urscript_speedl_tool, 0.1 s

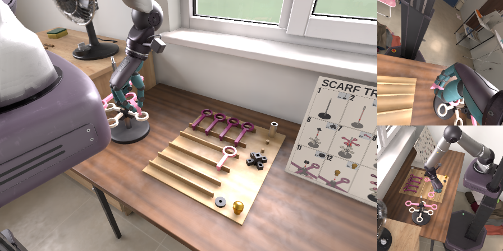R -163 349 551, 15 99 7, -86 16 -49, 7, tips 15 34 124, 24 56 126, 7 57 125, -10 42 56, -22 42 51. Base. Camera 563, -2 61 79, 100 3 0

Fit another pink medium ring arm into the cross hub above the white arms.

speedl(in_tool([-0.253, 0.109, -0.077, 0.10, -0.32, -0.62]), a=5)
rq_move(255)
set_thumb([0.000, 0.000, 0.000])
set_index([0.000, 0.000, 0.000])
set_middle([0.000, 0.000, 0.000])
set_ring([0.000, 0.000, 0.000])
set_little([0.000, 0.000, 0.000])
set_base([0.000, 0.000, 0.00])
